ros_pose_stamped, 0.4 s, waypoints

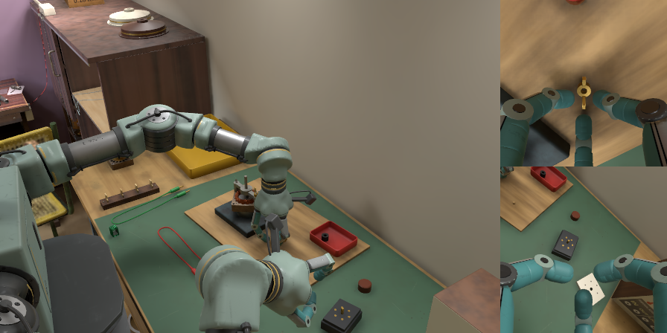R 518 -270 228, 71 34 -61, 42 -91 0, 24, tips 0 -20 133, 17 9 133, -17 10 133. L 627 92 27, 0 0 -100, 10 -100 0, 22, tips 0 19 147, 17 -10 146, -16 -9 146. Base. Camera 201 -777 804, 34 79 -51, 91 -41 -4
right_pose: {position: {x: 0.5179, y: -0.2697, z: 0.2279}, orientation: {x: -0.877, y: -0.194, z: -0.429, w: 0.097}}
right_gripper: {position: 0.0237}
right_thumb: {thumb_x: 0.0000, thumb_y: -0.0197, thumb_z: 0.1328}
right_index: {index_x: 0.0174, index_y: 0.0095, index_z: 0.1329}
right_middle: {middle_x: -0.0175, middle_y: 0.0099, middle_z: 0.1329}
left_pose: {position: {x: 0.6266, y: 0.0921, z: 0.0265}, orientation: {x: -0.999, y: -0.048, z: 0.001, w: 0.001}}
left_gripper: {position: 0.0222}
left_thumb: {thumb_x: 0.0000, thumb_y: 0.0192, thumb_z: 0.1466}
left_index: {index_x: 0.0169, index_y: -0.0096, index_z: 0.1464}
left_middle: {middle_x: -0.0163, middle_y: -0.0093, middle_z: 0.1464}
base: {forward: 0.0000, left: 0.0000, turn_left: 0.000}

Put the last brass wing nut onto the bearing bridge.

right_pose: {position: {x: 0.5177, y: -0.2700, z: 0.2279}, orientation: {x: -0.877, y: -0.195, z: -0.429, w: 0.097}}
right_thumb: {thumb_x: 0.0000, thumb_y: -0.0196, thumb_z: 0.1328}
right_index: {index_x: 0.0176, index_y: 0.0095, index_z: 0.1330}
right_middle: {middle_x: -0.0176, middle_y: 0.0099, middle_z: 0.1330}
left_pose: {position: {x: 0.6267, y: 0.0922, z: 0.0266}, orientation: {x: -0.999, y: -0.048, z: 0.001, w: 0.001}}
left_gripper: {position: 0.0129}
left_thumb: {thumb_x: 0.0000, thumb_y: 0.0142, thumb_z: 0.1467}
left_index: {index_x: 0.0129, index_y: -0.0076, index_z: 0.1464}
left_middle: {middle_x: -0.0123, middle_y: -0.0073, middle_z: 0.1464}
